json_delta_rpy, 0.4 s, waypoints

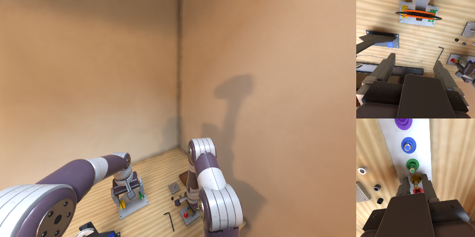R 328 -276 27, -1 0 -100, -100 -9 1, 32. L 414 15 249, 0 0 -100, 0 -100 0, 94. Base. Camera 25 -41 818, 80 -39 -45, -44 -90 0

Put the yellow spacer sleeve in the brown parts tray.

{"right": {"position": {"x": -0.1, "y": 0.1, "z": 0.2}, "grip": 0.11}, "left": {"position": {"x": 0.1, "y": 0.1, "z": -0.1}}, "base": {"forward": 0.1, "left": -0.1, "turn_left": 0.0}}
